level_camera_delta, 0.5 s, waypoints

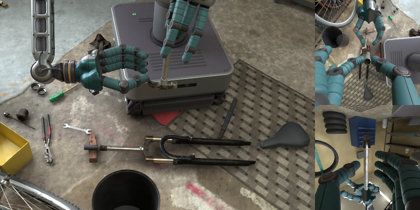R 0 887 913, 99 0 10, -10 0 99, 47, tips 0 -39 232, 37 37 235, 0 37 235, -37 37 234. L 93 688 913, -34 94 -4, -10 0 99, 16, tips 0 24 231, 37 -125 231, 0 -20 234, -37 -124 232. Camera 1402, 5 76 65, 100 -7 0

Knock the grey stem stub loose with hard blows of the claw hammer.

R562498504500504500488t500507498i500495499m500495499r500496500 L501499499500500500485t500482493i500500500m500527488r500500500
